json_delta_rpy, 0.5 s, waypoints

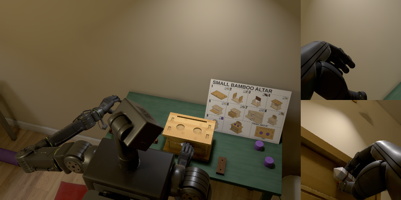R 465 -102 113, 99 2 -11, 11 -17 98, 13, tips 14 27 104, 19 52 106, 4 52 105, -11 47 102, -23 47 92. L 510 272 266, 66 -24 -71, -67 24 -70, 43, tips 12 -11 104, 18 -67 105, 3 -67 105, -10 -67 102, -24 -69 92. Base. Camera -415 -268 1342, 66 25 -70, 30 -95 -6

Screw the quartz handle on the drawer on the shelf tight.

{"right": {"position": {"x": -0.9, "y": 0.3, "z": -2.2}, "rotation": {"roll": -4.8, "pitch": 0.3, "yaw": 0.0}, "grip": 0.19, "thumb": {"thumb_x": 0.0, "thumb_y": -2.0, "thumb_z": 0.1}, "index": {"index_x": -0.1, "index_y": 1.0, "index_z": 0.0}, "middle": {"middle_x": -0.1, "middle_y": 1.9, "middle_z": 0.1}, "ring": {"ring_x": 0.0, "ring_y": 1.0, "ring_z": 0.0}, "little": {"little_x": 0.0, "little_y": 0.8, "little_z": 0.0}}, "left": {"position": {"x": 0.0, "y": -0.1, "z": 0.0}, "rotation": {"roll": 0.1, "pitch": 0.0, "yaw": 0.0}, "grip": 0.54, "thumb": {"thumb_x": 0.2, "thumb_y": 0.1, "thumb_z": 0.0}, "middle": {"middle_x": 0.0, "middle_y": -0.1, "middle_z": 0.0}, "ring": {"ring_x": 0.0, "ring_y": -0.2, "ring_z": 0.0}, "little": {"little_x": -0.1, "little_y": -0.1, "little_z": 0.0}}, "base": {"forward": -0.1, "left": 0.1, "turn_left": 0.0}}
